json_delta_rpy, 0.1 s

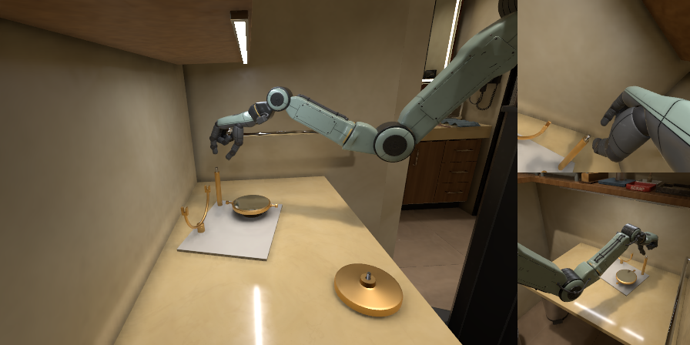R 755 -351 208, 32 -17 -93, 83 -43 36, 16, tips 19 32 148, 20 81 150, 8 52 90, -13 48 79. Base. Camera 785 501 426, -17 -93 -33, -98 19 -4

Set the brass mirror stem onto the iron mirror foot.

{}
